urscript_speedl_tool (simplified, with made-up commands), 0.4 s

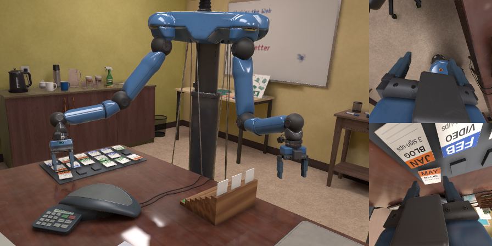R -526 550 1240, 23 87 -44, 88 1 47, 61. L 471 511 1152, 5 99 -9, -99 4 -11, 94. Base. Camera 598, 1 25 97, 100 -3 0

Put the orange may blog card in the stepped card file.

right: speedl(in_tool([0.013, 0.005, 0.016, 0.00, 0.00, 0.00]), a=5)
right: rq_move(89)
left: speedl(in_tool([0.000, 0.000, 0.000, 0.00, 0.00, 0.00]), a=5)
left: rq_move(0)
set_base([0.000, 0.000, 0.000])
